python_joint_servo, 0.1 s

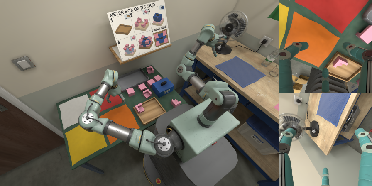R joints 79 4 29 98 53 131 -36, 445 -564 387, 2 -75 -67, 18 66 -73, 142, tips 0 -82 147, 71 41 147, -71 41 147. L joints 98 47 -88 98 -124 118 -19, 509 265 180, 0 0 -100, 86 -51 0, 89, tips 0 53 146, 46 -26 147, -45 -26 147. Torso joints 325. Base. Camera -45 387 993, 51 -29 -81, -50 -87 0
right.servo_j([1.375, 0.064, 0.503, 1.708, 0.920, 2.283, -0.637])
right.gripper.move(0.142)
right.move_thumb(0.000, -0.082, 0.147)
right.move_index(0.071, 0.041, 0.147)
right.move_middle(-0.071, 0.041, 0.147)
left.servo_j([1.702, 0.820, -1.542, 1.713, -2.161, 2.066, -0.330])
left.gripper.move(0.089)
left.move_thumb(0.000, 0.053, 0.146)
left.move_index(0.046, -0.026, 0.147)
left.move_middle(-0.045, -0.026, 0.147)
torso.move(0.325)
base.move(0.000, 0.000, 0.000)

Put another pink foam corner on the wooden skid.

right.servo_j([1.304, 0.103, 0.308, 1.714, 1.021, 2.252, -0.549])
left.gripper.move(0.090)
left.move_thumb(0.000, 0.052, 0.146)
